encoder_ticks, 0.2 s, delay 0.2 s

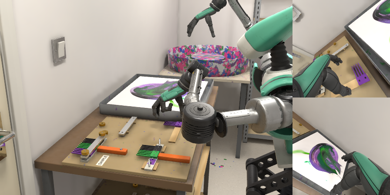R joints 159 81 -92 98 95 -105 18, 424 -420 333, 0 0 -100, 100 0 0, 96, tips 15 -12 123, 21 106 124, 4 106 125, -13 107 122, -28 104 102. L joints 99 35 -74 122 56 -101 83, 484 40 76, -1 0 -100, -100 -7 1, 85, tips 15 3 124, 24 -97 125, 6 -96 125, -10 -39 64, -22 -39 59. Torso joints 153. Base. Camera 243 1273 577, 25 -91 -32, -96 -26 0
3863,2966,998,3164,3131,852,2253,96,15,-12,123,21,106,124,4,106,125,-13,107,122,-28,104,102,3177,2446,1204,3441,2686,895,2993,85,15,3,124,24,-97,125,6,-96,125,-10,-39,64,-22,-39,59,153,0,0,2048

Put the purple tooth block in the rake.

3864,2963,999,3162,3132,850,2254,96,15,-12,123,21,106,124,4,106,125,-13,107,122,-28,104,102,3227,2334,1141,3384,2694,877,3090,85,15,3,124,24,-97,125,7,-96,125,-10,-40,65,-21,-39,59,152,0,0,2048
